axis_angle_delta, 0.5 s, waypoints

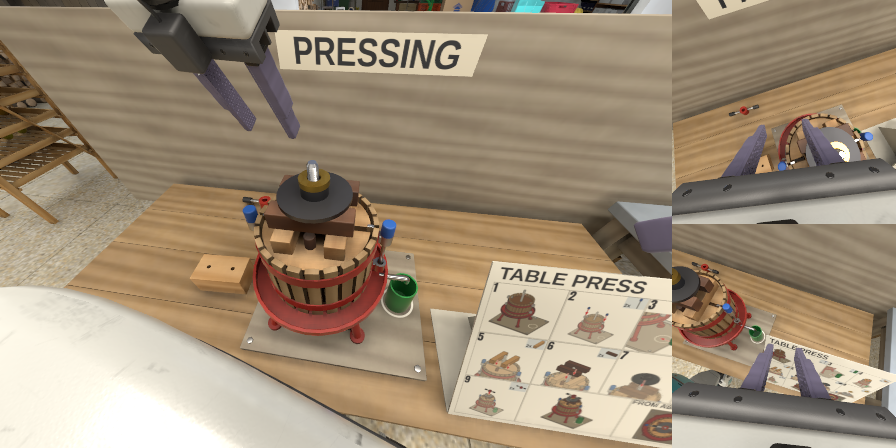R 350 -176 400, 45 21 -87, 42 -91 0, 38. L 412 252 389, 50 3 -87, 6 -100 0, 64. Base. Camera 143 31 529, 63 27 -73, 39 -92 0

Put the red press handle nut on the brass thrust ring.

right position: 0.0 0.0 0.0
left position: 7.5 8.4 -9.7; rotation: 0.01 0.00 1.00 33.5
base: 0.0 0.0 0.0
